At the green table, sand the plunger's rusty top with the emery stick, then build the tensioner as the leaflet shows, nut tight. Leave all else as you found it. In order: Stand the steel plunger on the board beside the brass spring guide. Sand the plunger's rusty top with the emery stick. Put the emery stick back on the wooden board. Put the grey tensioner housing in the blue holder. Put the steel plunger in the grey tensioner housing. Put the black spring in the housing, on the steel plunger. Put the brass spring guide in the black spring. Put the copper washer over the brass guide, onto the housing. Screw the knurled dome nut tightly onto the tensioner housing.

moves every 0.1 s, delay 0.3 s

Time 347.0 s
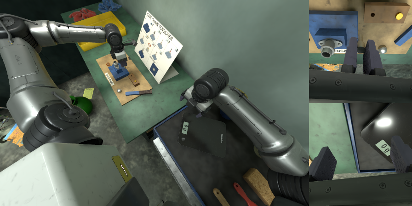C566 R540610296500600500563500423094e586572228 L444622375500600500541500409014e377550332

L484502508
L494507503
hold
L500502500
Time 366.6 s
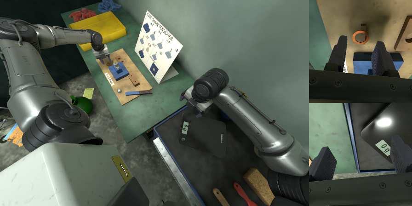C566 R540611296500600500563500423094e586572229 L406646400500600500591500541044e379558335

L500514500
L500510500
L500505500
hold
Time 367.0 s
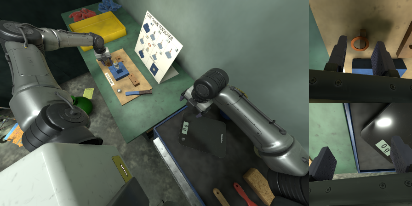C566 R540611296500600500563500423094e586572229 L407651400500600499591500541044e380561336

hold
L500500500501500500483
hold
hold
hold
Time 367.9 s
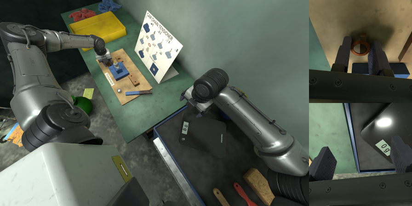C566 R540611296500600500563500423094e586572229 L407653400500600500591500541030e380562336

L500495500
L500490500500499500500
L502481499500498500500
L506474496499497500500
L513467490499494500500
L520464484500490500500
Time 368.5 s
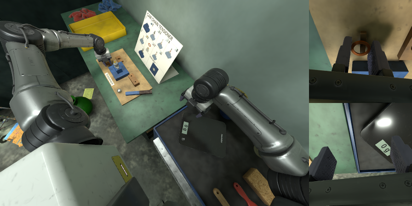C566 R540611296500600500563500423094e586572229 L407650400500600500591500542030e379560335

L526466480500486500500
L531469477500483500500
L533472476499483500500
L531475476499484500500
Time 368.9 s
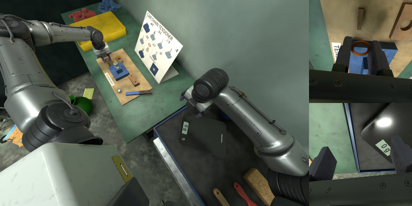C566 R540611296500600500563500423094e586572228 L413636395500600501585500552030e377550332

L525488481500487499500
L518501486500490499500
L511509492499494500500
L504510497
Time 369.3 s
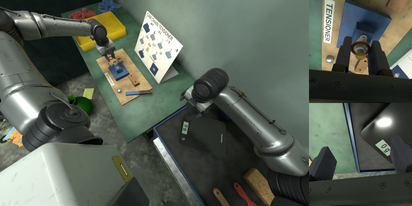C566 R540611296500600500563500423094e586572229 L427625385500600500570500571030e376545330

L501506500
hold
hold
L500503500
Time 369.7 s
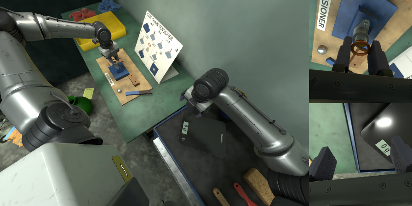C566 R540610296500600500563500423094e586572229 L430628382500600500565501576030e377547331

L499505500
L499506500501500500500
L500505500
L500505500
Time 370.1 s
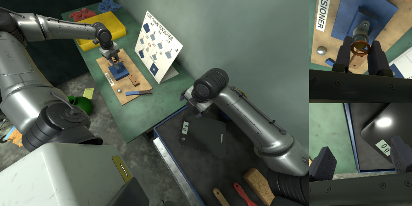C566 R540611296500600500563500423094e586572229 L431629382500600500565500576030e377547331

L500505500
L500503500
L500501500
hold
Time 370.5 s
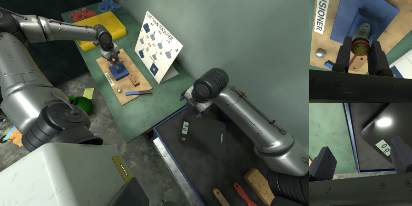C566 R540611296500600500563500423094e586572229 L430631382500600500565500576030e377548332

hold
L500500500500500500512
hold
hold
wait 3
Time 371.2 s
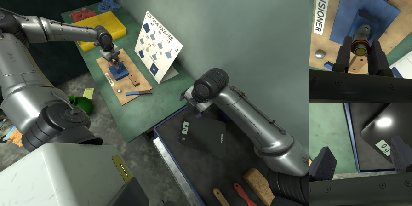C566 R540611296500600500563500423094e586572229 L430632382500600501565500576030e377548332

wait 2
L500496500
L500490500
L500481500
L501477496500499500504
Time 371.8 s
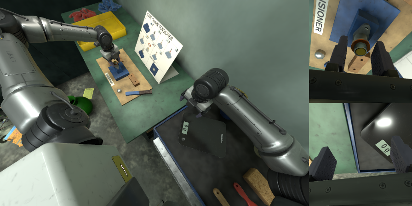C566 R540611295500600500563500423094e586572229 L430631382500600500565500576042e377548332

L503487481500493500500e494487491
L505502465499487500500
L506512455499484499500
L506516453500484500500
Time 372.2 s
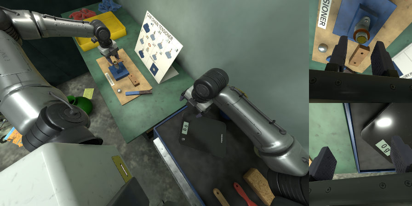C566 R540610296500600500563500423094e586572228 L431624379500600501562500579042e376543329

L506517453500484500500
L507518453500484500500
L507518455500484500500
L507518458499485499500
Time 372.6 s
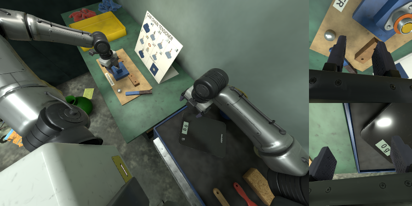C566 R540611296500600500563500423094e586572229 L434630359500600501542500591046e374538326

L504521469499488499500
L502523481500493500500
L502519491500497500500
L501512497
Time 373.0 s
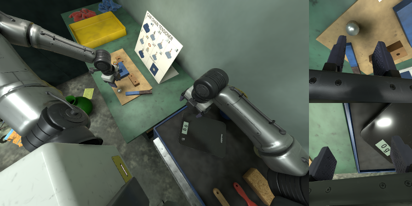C566 R540611295500600500563500423094e586572229 L436638342500600500522500598046e375540327

L500506500
hold
hold
hold
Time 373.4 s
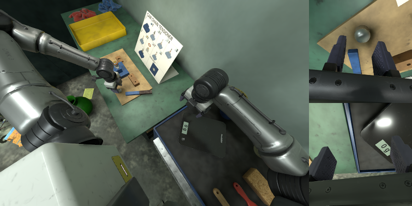C566 R540611296500600500563500423094e586572229 L437644339500600500519500598046e376544329

L499502501
L499506502500499500500
L500511502
L500514502
L500515501
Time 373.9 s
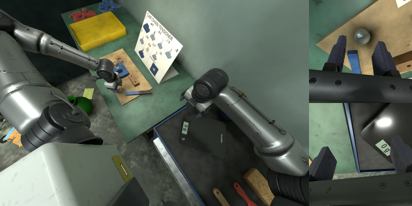C566 R540611296500600500563500423094e586572229 L437645340500600500518500598046e376545330

L500515501
L500512500
L500508500
L500504500
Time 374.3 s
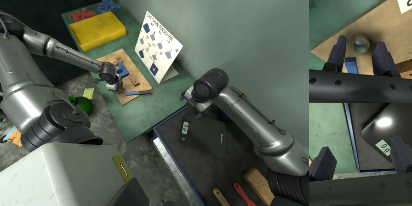C566 R540611296500600500563500423094e586572229 L437651340500600500518500598046e377548332

hold
hold
L500500500500500501476
hold
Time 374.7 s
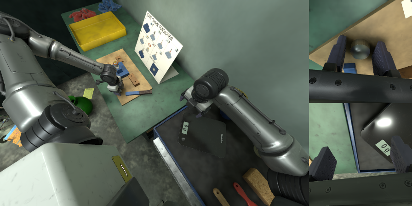C566 R540611296500600500563500423094e586572229 L437654340500600500518500598046e378552333

hold
hold
hold
hold
hold
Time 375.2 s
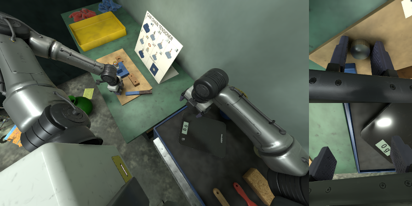C566 R540611296500600500563500423094e586572229 L437654340500600500518500598031e378552333

hold
L500495500
L500488503500499500500
L498481512500496500500
L496475522500492500500
